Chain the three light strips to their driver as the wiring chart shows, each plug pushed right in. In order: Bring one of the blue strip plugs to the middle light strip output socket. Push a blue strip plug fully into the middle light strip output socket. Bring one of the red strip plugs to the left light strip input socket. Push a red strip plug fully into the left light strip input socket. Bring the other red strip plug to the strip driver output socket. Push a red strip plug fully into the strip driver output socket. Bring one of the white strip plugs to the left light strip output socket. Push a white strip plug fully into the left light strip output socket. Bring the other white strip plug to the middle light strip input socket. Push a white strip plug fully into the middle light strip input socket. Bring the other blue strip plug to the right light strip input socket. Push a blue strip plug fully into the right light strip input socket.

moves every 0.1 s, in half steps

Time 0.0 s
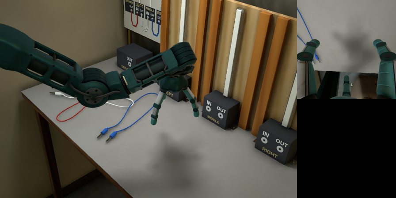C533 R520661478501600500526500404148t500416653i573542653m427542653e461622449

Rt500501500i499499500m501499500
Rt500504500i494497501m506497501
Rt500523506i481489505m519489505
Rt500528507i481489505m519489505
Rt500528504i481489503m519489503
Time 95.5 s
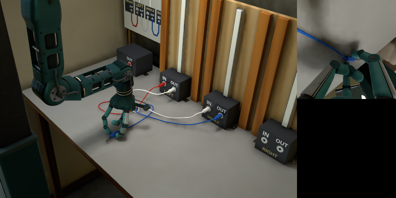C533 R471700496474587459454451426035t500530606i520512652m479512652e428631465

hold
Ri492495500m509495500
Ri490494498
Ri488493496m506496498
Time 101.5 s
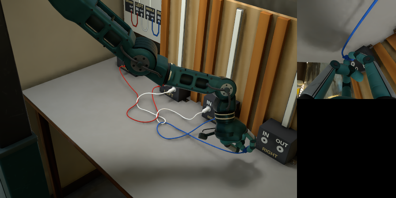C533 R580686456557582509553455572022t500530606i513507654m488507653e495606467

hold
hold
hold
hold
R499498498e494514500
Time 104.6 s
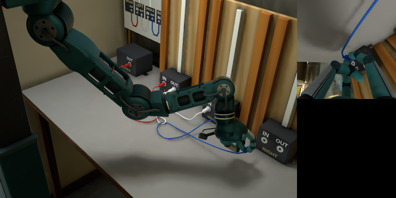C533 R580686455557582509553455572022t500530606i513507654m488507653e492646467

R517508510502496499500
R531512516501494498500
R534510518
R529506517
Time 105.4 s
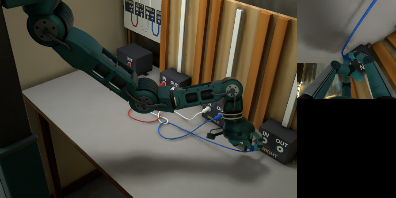C533 R587688460558581512550454573022t500530606i513507654m488507653e497641468

R505500505
R513500511499500502500
R516498512
R511498509
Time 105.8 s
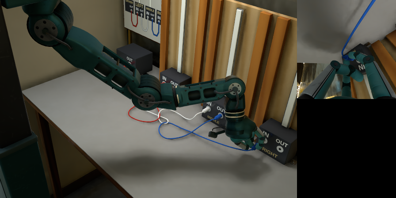C533 R589688461557582511551455573022t500530606i513507654m488507653e500638469

R508500508
R510500508
R510500508
R511500509
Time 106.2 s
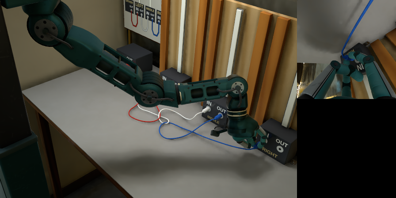C533 R591688463557582511551455573022t500530606i513507654m488507653e501636470

R511500509
R509500510
R511498509
R513498511
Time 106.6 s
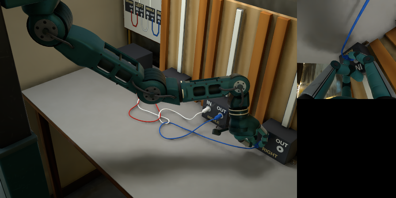C533 R592688464556582511551455573022t500530606i513507654m489507653e503633471

hold
hold
R503500503
hold
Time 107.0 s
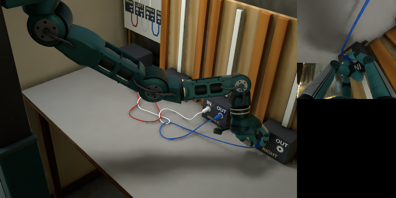C533 R594688465556582511551455573022t500530606i513507654m489507653e504632471

Ri506504500m492504500
Rt500499498i508505499m492504499
Rm492504499
Ri506504500m493504500
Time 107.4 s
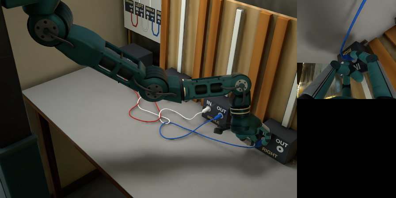C533 R594688466557582511551455573031t500529605i519511653m482510651e504632471

Ri501501500m498501501
Rt500500501i499499500m501500501
hold
Rt500501502i498499500
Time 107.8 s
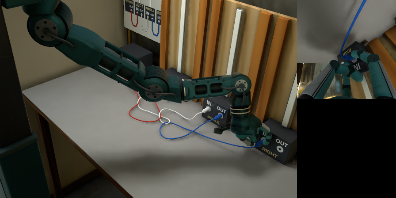C533 R594688465557582511551455573033t500529605i520511653m481511652e504632471

hold
hold
R492502492501506498500
R484502486503510497500
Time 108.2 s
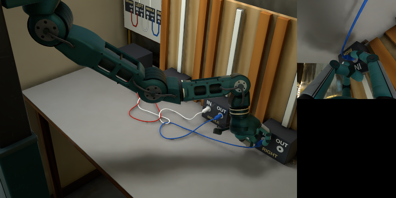C533 R593688464558581510552454572032t500530607i519511653m481511652e504633471

R481504482
R486502485
R492504492
hold
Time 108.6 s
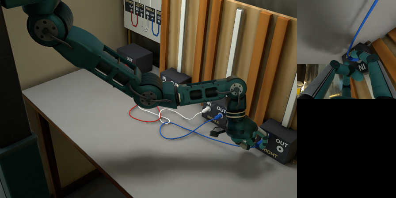C533 R590689462558581510553453570032t500530607i519511653m481511652e500637470

hold
hold
Ri492495500m508495500
hold
hold
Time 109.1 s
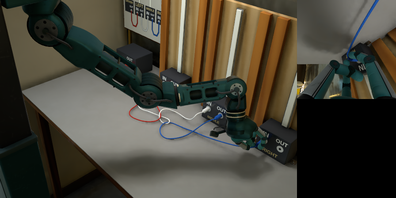C533 R590689462558581510553453570023t500530607i513507653m487507653e500637470

R498500501500502500500
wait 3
Rt500499498
hold
hold
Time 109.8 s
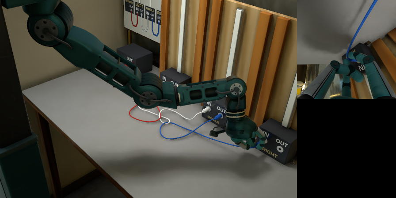C533 R590689462558581509554453570020t500529605i512507653m489506652e500637470

hold
R505498503
R510498506t500501501
R513500511t500501502
R516500514i498499499
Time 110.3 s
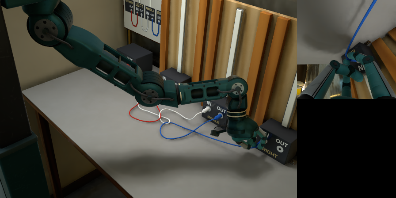C533 R591689463558581509555453570019t500530606i511506653m489506652e502635470

R522498519m501499500
R527498524t500499498
R532498527m501499501
R535498530i501500501
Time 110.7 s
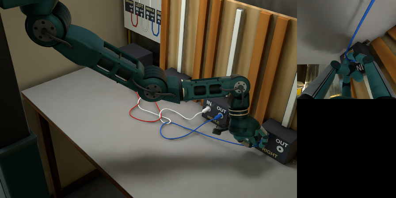C533 R594689465558581509555454570019t500529605i510506652m489506652e505631471

R525498522
R522498519
R516498514
R508498508
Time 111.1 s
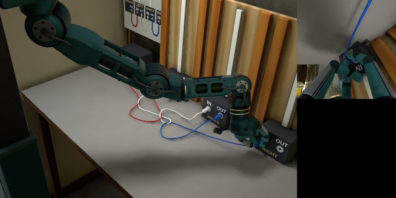C533 R594689465557582508555454570018t500529605i510506652m490506653e505630472

R504500505
R501500502t500501502m500500499
R501498502
Rt500500498m500500498
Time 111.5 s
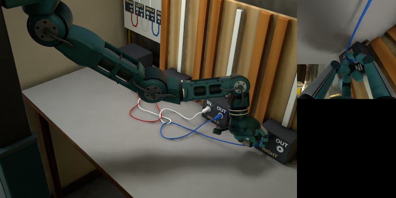C533 R593689465558581509554453570020t500529606i511506653m489506653e504633471

R503500503
R502500501i499500500
Ri509505500m492505499
Rt500500501i508505499
Rm492504499
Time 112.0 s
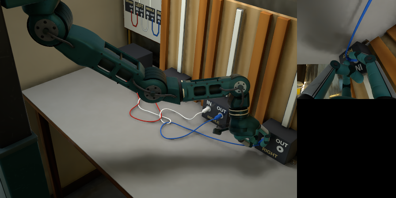C533 R594689465558581509554453570027t500529604i516509652m484509651e504633471

R501500502t500500502i508504500m494503501
Rt500500502i504502501m497501502
Ri501501501
Rm501500501
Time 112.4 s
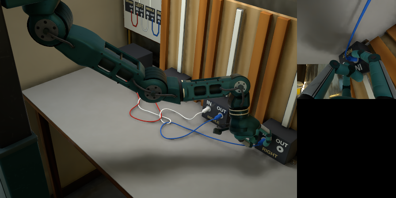C533 R594689465558581509554453570035t500529606i521512653m479512652e504633471

hold
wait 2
R495486495t500470537i499499500m501499500
R485472490t500445546i504502500m496502500
R466458482499498496500t500445535i509505500m491505500
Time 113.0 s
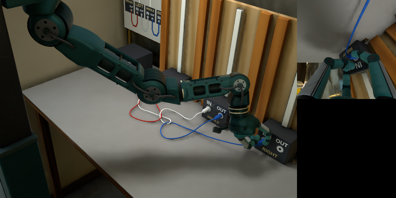C533 R592686464558581509554453570017t500502640i521512653m479512652e502635471

R444450478495496491500t500459512i513508500m486508500
R427448474494494487500t500475502i515509500m485509500
R417450475493494483500t500480500i516509500m484509500
R414454474491494482500t500483500i516509500m484509500
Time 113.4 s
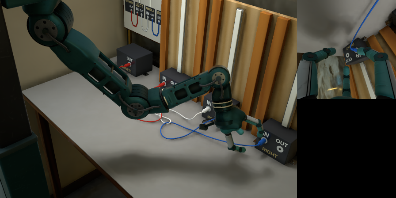C533 R578675459565576509547451573070t500457652i537522653m462522653e489649469

R418460474491494484500t500482500i516509500m484509500
R430468480494494487500t500482500i516509499m484509499
R446476484495496491500t500482500i516509499m484509499
R464484489496498495500t500484500i516509499m484509499
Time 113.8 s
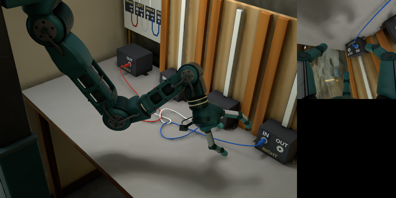C533 R564668454572569508540450577116t500433653i557533653m443533652e476658467

R478490494t500483500i516509500m484509500
R491494496
R498498499
Rt500498500
